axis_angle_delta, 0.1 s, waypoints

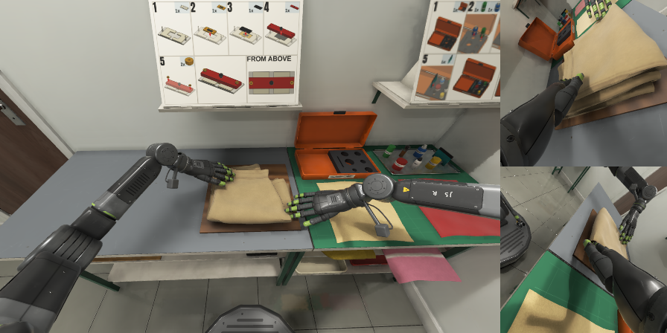R 420 -230 26, 18 3 -98, 4 100 4, 30, tips 55 104 74, 27 144 97, 4 153 102, -18 144 98, -40 123 85. L 551 163 35, 9 1 -100, -30 95 -1, 28, tips 55 -104 74, 26 -140 101, 5 -153 102, -18 -145 97, -39 -123 85. Base. Head 0 41. Camera 105 -1 583, 71 0 -70, 0 -100 0

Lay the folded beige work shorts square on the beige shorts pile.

right position: -0.3 -0.2 -0.7; rotation: -0.90 0.28 0.33 2.5; gripper: 1.5; thumb: 0.1 0.0 0.0; index: 0.0 0.0 0.0; middle: 0.5 -1.2 1.2; ring: 0.0 0.1 0.0; little: 0.0 0.0 0.0
left position: 0.0 0.0 -0.6; rotation: -0.84 -0.05 0.53 0.8; gripper: 2.7; thumb: 0.0 0.0 0.0; index: 0.0 -0.3 -0.5; middle: 0.0 0.0 0.0; ring: 0.0 0.1 0.0
base: 0.0 0.0 0.0
head: 0.1 0.0
